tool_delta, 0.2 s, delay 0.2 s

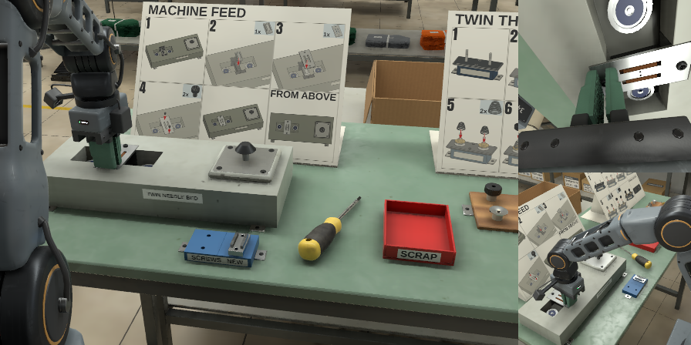R -263 442 872, 1 100 -1, 29 1 96, 7. Base. Camera 516, -1 48 88, 100 1 0

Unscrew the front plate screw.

R500500499500501413515 B500500500
